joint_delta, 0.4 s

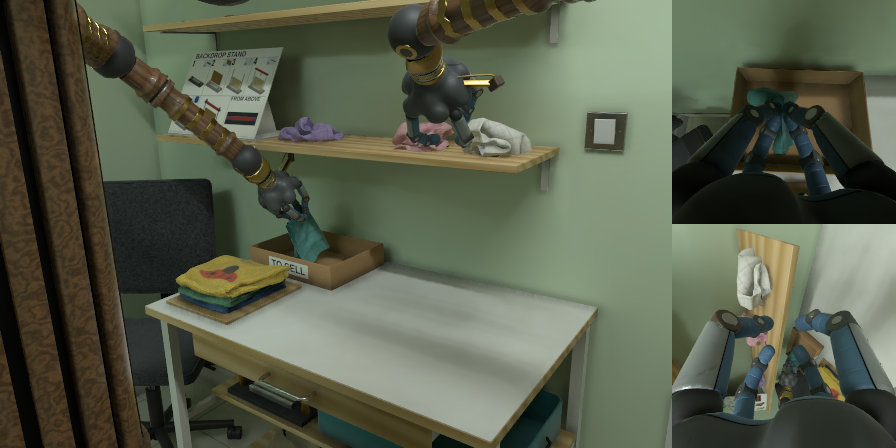R joints 64 93 -105 138 26 -61 -52, 683 -203 478, 77 16 -61, -57 61 -56, 49, tips 0 -34 179, 35 0 179, 0 34 179, -35 0 179. L joints 44 82 -133 75 15 -23 -125, 900 396 170, 72 -1 -69, 49 -71 51, 4, tips 0 11 182, 12 -2 182, 3 -13 180, -11 2 181. Torso joints 521. Base. Camera -357 -725 617, 76 59 -28, 61 -79 -4

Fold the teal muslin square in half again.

R500500500500500500500501t500501500i500500500m500500500r500500500 L516504490475496540499496t500482490i477502486m497520488r521498487 B500500500
